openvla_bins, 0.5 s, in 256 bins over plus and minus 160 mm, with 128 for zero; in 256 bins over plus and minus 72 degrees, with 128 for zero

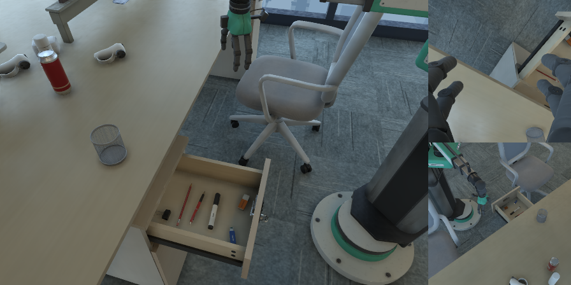R 67 -280 930, -3 64 77, 29 74 -60, 103, tips 18 -60 147, 18 59 147, -18 59 147, -18 -59 147. Camera 1428, -1 -68 -74

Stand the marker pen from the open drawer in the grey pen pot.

99 169 84 134 149 179 141 128 137 129 128 114 129 128 114 129 128 142 129
